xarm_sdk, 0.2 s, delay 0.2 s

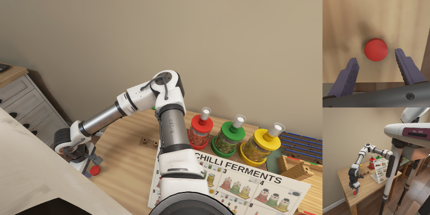R 283 420 50, 0 1 -100, -91 -42 -1, 59. Base. Camera 239 41 670, 59 35 -72, 51 -86 0
arm.set_servo_cartesian([283.3, 420.0, 50.0, -179.6, 0.3, -65.3])
arm.set_gripper_position(457)
base.move(0.0, 0.0, 0.0)

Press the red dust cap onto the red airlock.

arm.set_servo_cartesian([284.0, 419.4, 15.8, -179.6, 0.1, -65.4])
arm.set_gripper_position(148)
base.move(-0.2, -0.1, 0.0)
